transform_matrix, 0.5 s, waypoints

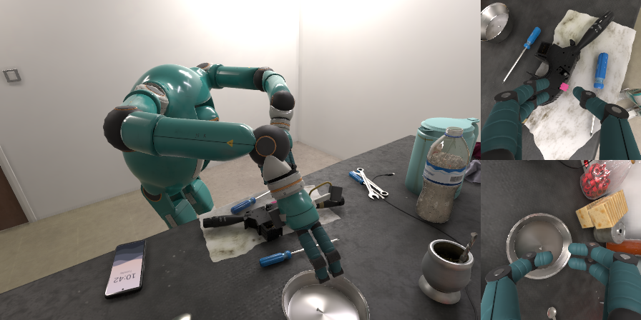R 597 -624 117, 44 -32 -84, 31 -83 47, 20, tips 0 -19 130, 12 18 131, -12 18 131. L 455 -291 98, -3 -56 -83, -87 42 -25, 36, tips 0 27 146, 12 -26 147, -12 -26 146. Camera 582 -973 493, -28 86 -42, 96 28 -8
right matrix: 0.846 0.306 0.437 0.597 0.463 -0.827 -0.317 -0.624 0.265 0.471 -0.842 0.117; gripper: 0.020; thumb: 0.000 -0.019 0.130; index: 0.012 0.018 0.131; middle: -0.012 0.018 0.131
left matrix: -0.487 -0.873 -0.030 0.455 -0.715 0.419 -0.560 -0.291 0.502 -0.252 -0.828 0.098; gripper: 0.036; thumb: 0.000 0.027 0.146; index: 0.012 -0.026 0.147; middle: -0.012 -0.026 0.146

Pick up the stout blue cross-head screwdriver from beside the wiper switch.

right matrix: 0.848 0.310 0.430 0.592 0.463 -0.828 -0.317 -0.621 0.257 0.467 -0.846 0.129; thumb: 0.000 -0.020 0.130; index: 0.012 0.017 0.131; middle: -0.012 0.017 0.131
left matrix: -0.552 -0.833 -0.031 0.418 -0.811 0.545 -0.215 -0.286 0.196 -0.093 -0.976 0.098; middle: -0.012 -0.027 0.147
